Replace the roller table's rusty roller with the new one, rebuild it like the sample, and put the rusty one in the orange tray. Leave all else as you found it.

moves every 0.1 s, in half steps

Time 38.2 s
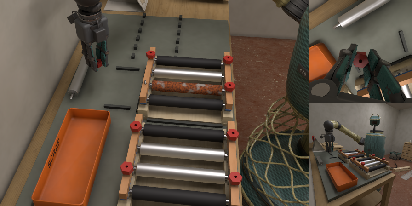C544 R456670467500600500581499558025e523597567

R494560502500580500500e497500490
R500564500501580502500e496504491
R500568500500582500500e496502488
R500568500500582500500e497500485
R502562499500570500500e497502485
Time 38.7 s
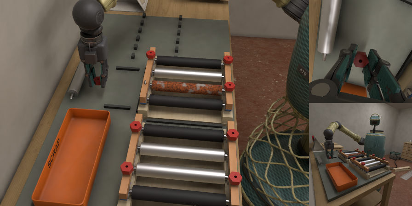C544 R456688468500600501599500486025e522597563

R502554499500544500500e495508489
R502544499500522500500e494512495
R500532500
R500518500
hold
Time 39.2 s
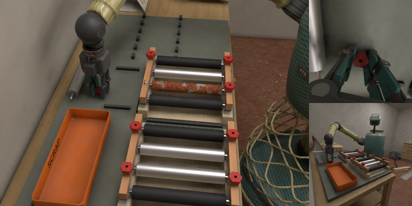C544 R456698467501600501596500471025e520600561

R502500499
hold
hold
R500498500500500500517
hold
hold
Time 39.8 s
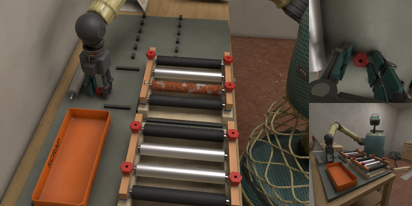C544 R456698467500600501596500471043e520600561

hold
R502492499
R502478499
R502456499500508500500
R500430500500524500500
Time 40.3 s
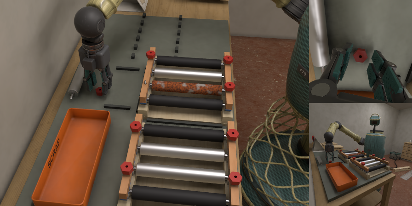C544 R456691467500600501594500466043e521597561

R500414500500542500507e524458500
R502412499500562500500e527454493
R506422501500576500500e529448489
R511432505500580500500e533446491
R524444513500580500500e539446499
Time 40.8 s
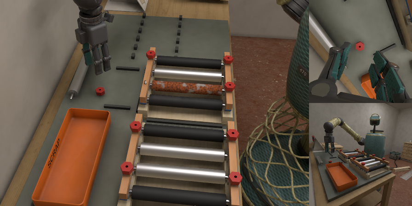C544 R457670468500600500555500416050e529584560

R542464522502580499500e544446510
R555480530502580499500e548444520
R565490533500580500500e553442523
R570494536499582498500e559442524
R571494538499582498500e563442519
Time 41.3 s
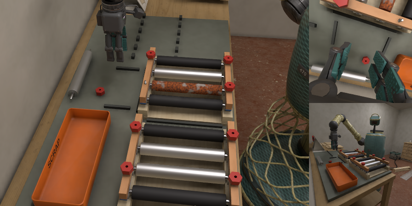C544 R473665477500600499481499402050e543568565

R571494538500580497500e566442514
R571494538500580497500e569442508
R571496538502580499500e573444502
R570496536502580499500e575444496
R561496530500570497500e567452491
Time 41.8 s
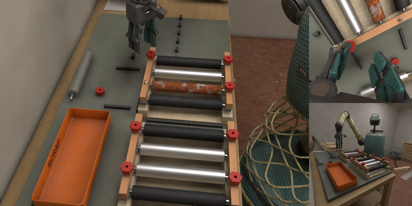C544 R492664488500600499419500442050e563552567

R543496523499550498500e550464491
R525498514502530499500e533480494
R512498506502514499500e512492496
R503500500e502498499
hold
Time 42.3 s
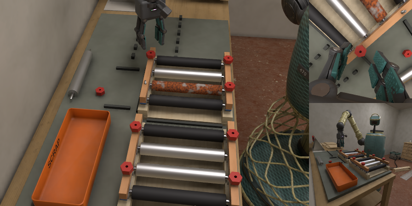C544 R497664491500600499409500459050e571547566

hold
R500512497500500500491
R502528499
R500542500
R500548500500502500500e480510485
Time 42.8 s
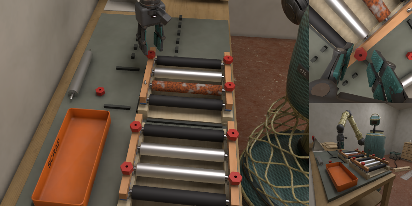C544 R497671490500600499409500459041e569548564

R499544498e479510488
R500532500e484508492
R500516500e492504496
Re499502498
R502500499
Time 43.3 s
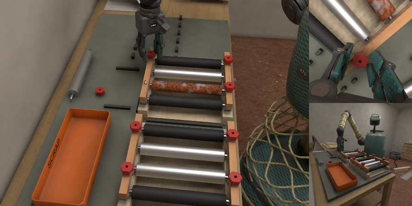C544 R497677490500600499408500460041e566549562

hold
hold
R500498500
hold
R500498500
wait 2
R502498499501494502460
R502498499501486502500
